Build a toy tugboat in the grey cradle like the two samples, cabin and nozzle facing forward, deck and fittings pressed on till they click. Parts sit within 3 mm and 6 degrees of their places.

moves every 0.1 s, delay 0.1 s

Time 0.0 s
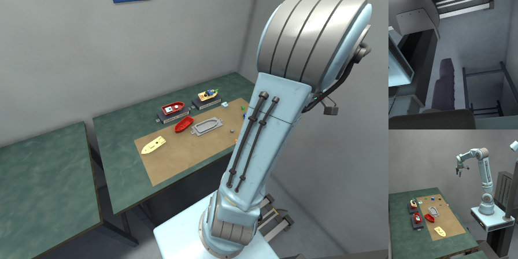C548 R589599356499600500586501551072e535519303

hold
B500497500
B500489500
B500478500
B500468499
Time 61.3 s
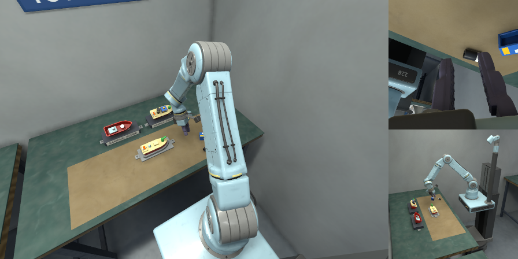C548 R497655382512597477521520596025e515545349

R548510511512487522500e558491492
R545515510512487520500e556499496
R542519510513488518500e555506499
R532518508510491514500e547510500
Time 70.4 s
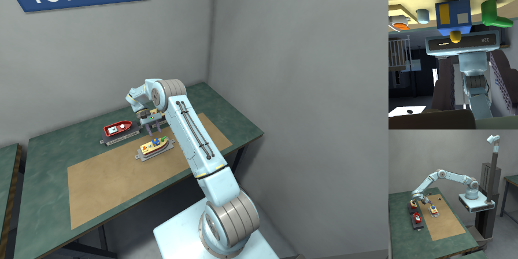C548 R451651376537567435578516561037e486573361

R551499500502478530500
R553500501503476530500
R554500501504475529500
R553501500505474527500e563474489
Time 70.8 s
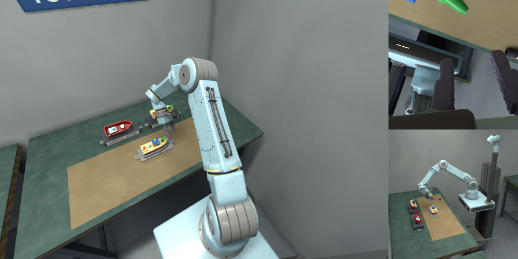C548 R476652376521584449533543584038e512557359

R553501501507473526500e563478486
R553502501508472525500e561481482
R553504501510471523500e560486480
R552510501511471521500
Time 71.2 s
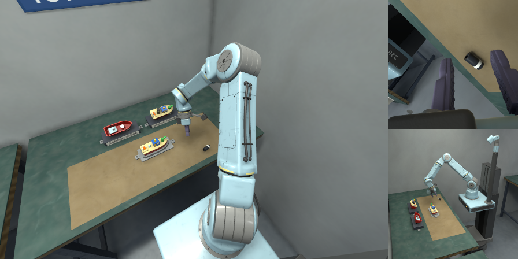C548 R499653376505594466479535591038e539549352

R552516500511471520500
R548521500511473518500
R542523500511476515500
R533521500510481511500
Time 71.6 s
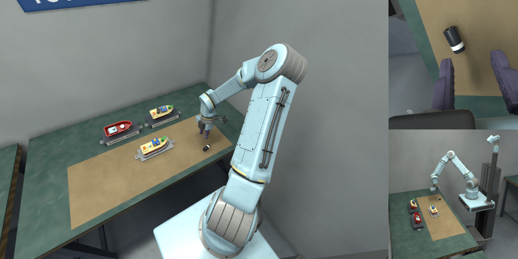C548 R518660376492597479441512580037e563552345

R522514500507488507500
R511508500503494503500
hold
hold
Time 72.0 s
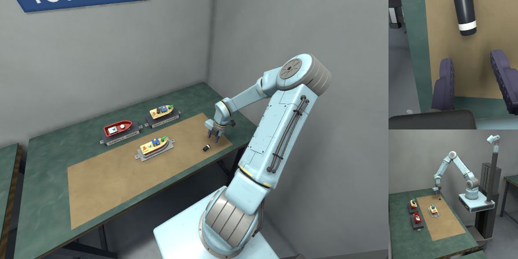C548 R526665376485598485428500569037e570555344

hold
R496502498496500504496
R492505495491500509500
R488507492487500513500
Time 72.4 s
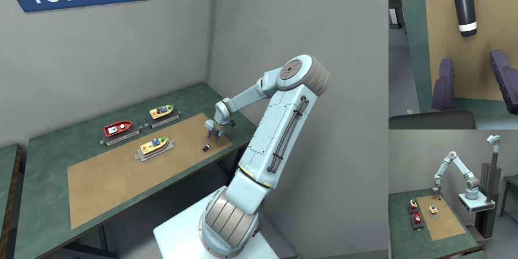C548 R525666376481596481428500570035e574559345

R486509490484500515500
R487513490486500514500
R490517493489500511500
R493517497494500506500
